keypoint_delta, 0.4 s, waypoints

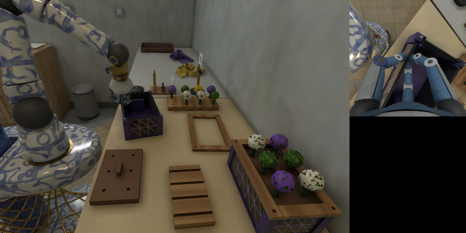R -214 390 727, -12 91 39, 96 1 28, 1, tips 0 -12 146, 6 4 145, -5 4 145. Base. Camera 1269, 2 54 84, 100 -4 0

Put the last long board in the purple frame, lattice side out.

R500493500495500499505500502t500497499i503502500m497502500 B500500500
